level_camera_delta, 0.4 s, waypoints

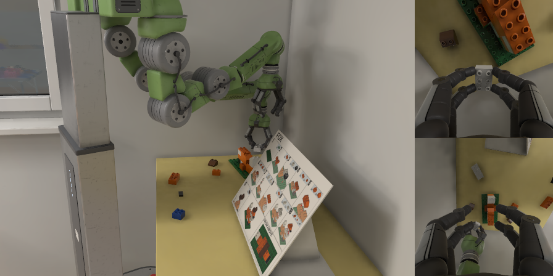R 233 383 1407, 0 100 0, -96 0 -29, 43, tips 18 -29 147, 18 29 147, -18 28 147, -18 -28 146. L 230 586 1596, 0 100 0, -95 0 32, 25, tips 19 20 145, 18 -21 146, -18 -21 146, -18 20 146. Base. Camera 654, 0 33 94, 100 -1 0

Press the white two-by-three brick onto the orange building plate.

R502501500500500500499t500501500i500500500m500499499r500500500 L477479485499477501485t500472486i500540477m500541476r500460477 B501500500
